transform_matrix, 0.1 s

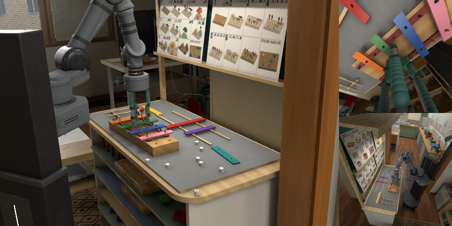R 437 -98 77, 1 0 -100, -57 -82 0, 52. Base. Camera -839 -883 586, 85 43 -31, 44 -90 -4
matrix: 0.821 -0.571 0.006 0.437 -0.571 -0.821 0.000 -0.098 0.005 -0.003 -1.000 0.077; gripper: 0.052
base: 0.000 0.000 0.000

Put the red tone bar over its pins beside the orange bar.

matrix: 0.821 -0.571 0.005 0.442 -0.571 -0.821 0.000 -0.102 0.004 -0.003 -1.000 0.090
